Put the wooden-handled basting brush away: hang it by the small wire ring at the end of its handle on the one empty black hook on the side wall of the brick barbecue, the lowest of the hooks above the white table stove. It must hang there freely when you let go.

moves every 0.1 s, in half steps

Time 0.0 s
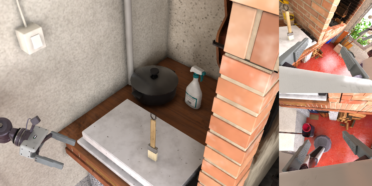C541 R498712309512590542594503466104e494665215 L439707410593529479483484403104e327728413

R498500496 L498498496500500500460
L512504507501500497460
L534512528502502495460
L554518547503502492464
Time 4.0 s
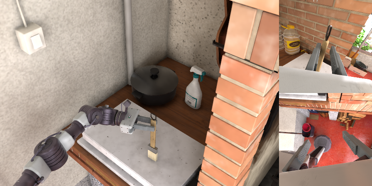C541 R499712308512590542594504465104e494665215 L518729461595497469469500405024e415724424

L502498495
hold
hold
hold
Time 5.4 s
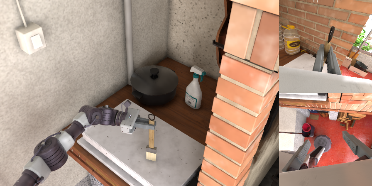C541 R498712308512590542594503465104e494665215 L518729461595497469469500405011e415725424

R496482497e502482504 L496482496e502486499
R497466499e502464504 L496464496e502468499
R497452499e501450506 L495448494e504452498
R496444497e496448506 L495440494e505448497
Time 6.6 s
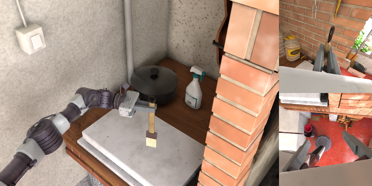C541 R498687308512590542594503466104e493642215 L518704461595497469469500405011e415701424

Le505490497
hold
hold
R497498499 L496496496
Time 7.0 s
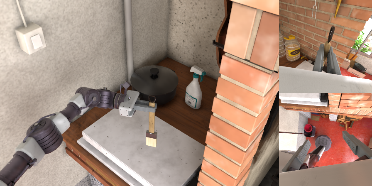C541 R498687309512590542594503465104e494640215 L518704461595497469469500405011e415700424

hold
L497490490500498500500
L510464479500492500500e468520511
L518434469500484500500e453538514
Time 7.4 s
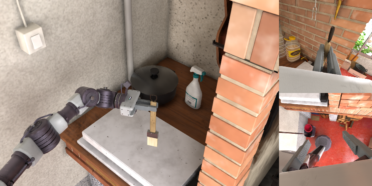C541 R498687309512590542594504466104e494640215 L520700459596497473473500404011e412702425

L523410460500478500500
L523398457502474499500
L528390453501474497500
L531390454499474498500
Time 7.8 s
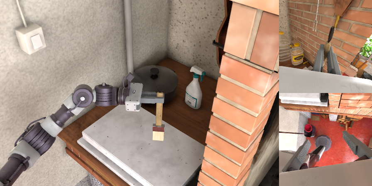C541 R498687309512590542594503466104e494640215 L526680451599497490490500401011e406708427

L531394454499474498500
L530394456499474498500
L529394455499474498500
L529394455502474499500
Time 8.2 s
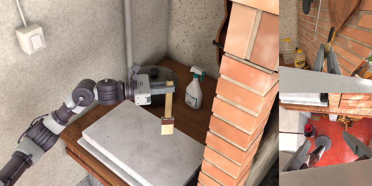C541 R498687309512590542594503465104e494640215 L533659442600496508508500400011e412701425

L527396455502474499500
L527394455500474500500e561426465
L526396454500474500500
L526396454500474500500
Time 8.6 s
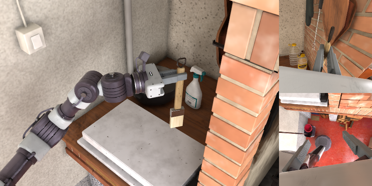C541 R498687308512590542594503465104e494640215 L539638433597497525525500403011e423686419

L527394455500472500500
L523398457500474500500
L520408459500476500500
L514422466500480500500
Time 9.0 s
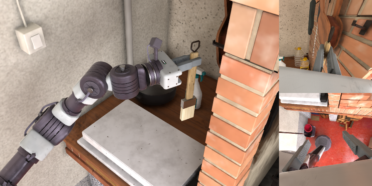C541 R499687308512590542594503465104e494640215 L545619425591497542542500409011e433666406

L510438475499484498500
L506456486499488498500
L500480496
hold
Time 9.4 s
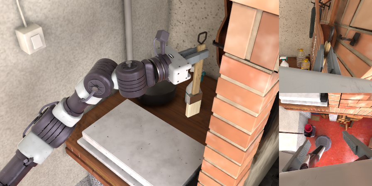C541 R499687308512590542594504465104e494640215 L547612422588497548548500412011e437657396

L495498503
hold
hold
L503498492
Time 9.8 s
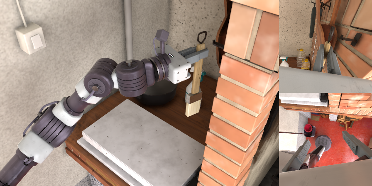C541 R498687309512590542594503465104e494640215 L547612422588496548548500412011e437657396

L512500488
L518502487
L518502487
L515502486
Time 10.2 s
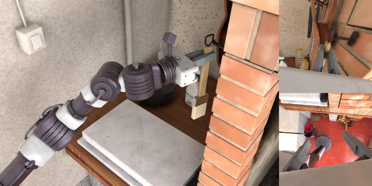C541 R499687308512590542594504465104e494640215 L552612419588496548548500412011e440656393

L514500482
L513498480
L511498481
L508504485
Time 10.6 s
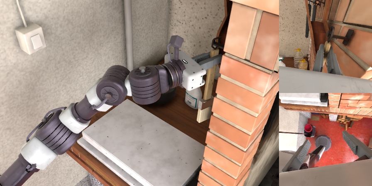C541 R498687308512590542594504465104e493640215 L556612416588496548548500412011e442655389

L504510489
L500512496
L496510502
hold
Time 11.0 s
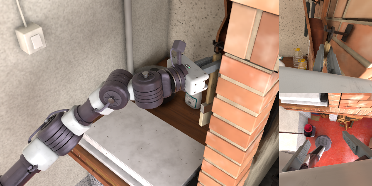C541 R499687308512590542594504465104e494640215 L557615415588496548548500412011e443657389

hold
L492498497
hold
hold
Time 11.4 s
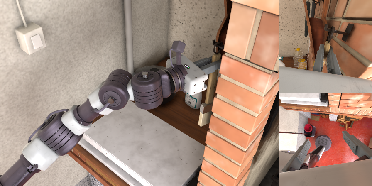C541 R498687308512590542594504465104e493640215 L556615415588496548548500412011e443657389

hold
hold
L495498503
L493498504
hold
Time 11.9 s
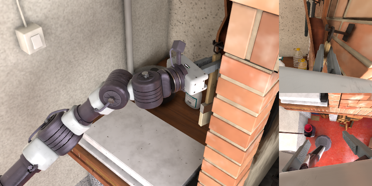C541 R499687308512590542594504465104e494640215 L557615415588496548548500412011e443657389

hold
hold
L494498501500500500524
hold
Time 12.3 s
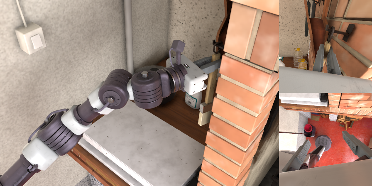C541 R498687308512590542594504465104e494640215 L556615416588496548548500412013e443657390

hold
hold
hold
L495498498
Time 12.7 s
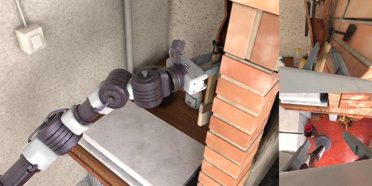C541 R499687308512590542594504465104e494640215 L556615416588496548548500412035e443657390

L492498497
L476492487
L455484477
L434476470
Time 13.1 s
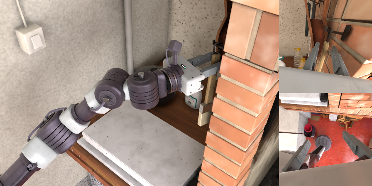C541 R499687308512590542594504465104e494640215 L553614413588496548548500412035e441657392

L420472468e481502525
L408474476
L406478486
L418484496
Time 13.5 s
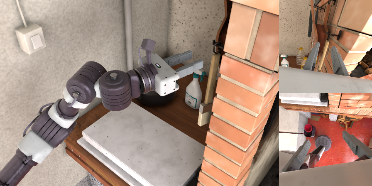C541 R498687308512590542594504466104e494640215 L536609408588496548548500412035e436658398

L432486498
L459492498
L483496497
hold
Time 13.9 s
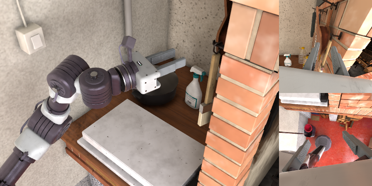C541 R498687308512590542594504466104e494640215 L528607408588496548548500412035e434657399

hold
hold
hold
L492498502
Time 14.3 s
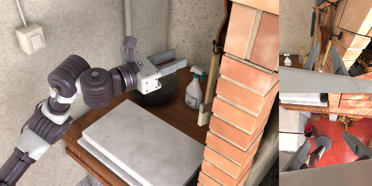C541 R499687308512590542594504465104e494640215 L528607408588497548548500412035e434657399

hold
hold
hold
hold
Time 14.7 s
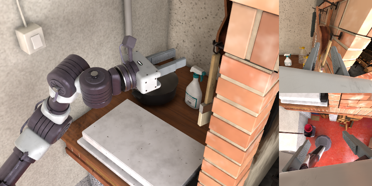C541 R498687308512590542594504465104e494640215 L528607408588497548548500412035e434657399

hold
hold
hold
hold
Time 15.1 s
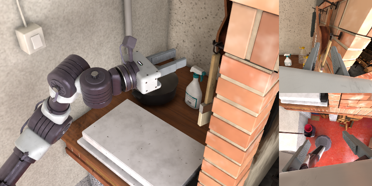C541 R498687308512590542594504465104e494640215 L528607408588497548548500412035e434657399

hold
hold
hold
hold
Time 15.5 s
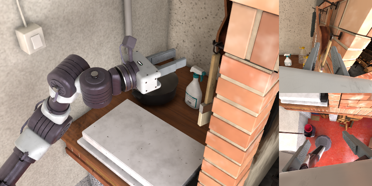C541 R498687308512590542594504465104e494640215 L528607408588497548548500412035e434657399

done
